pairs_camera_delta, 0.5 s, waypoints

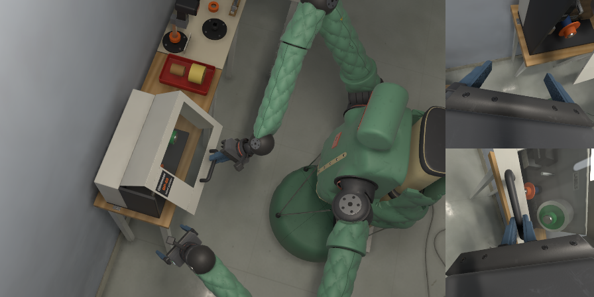R -30 39 1686, -78 28 57, -62 -46 -63, 14. L -178 319 1602, -53 -12 84, 65 -68 32, 110. Base. Camera 1768, 6 -37 -93

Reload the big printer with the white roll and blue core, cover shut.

R: position x=-56 y=+26 z=+104 rotation rx=+1.1 ry=-3.1 rz=+1.4 grip=-5 | L: position x=+0 y=+0 z=+0 | base forward=+0 left=+0 turn_left=+0.0
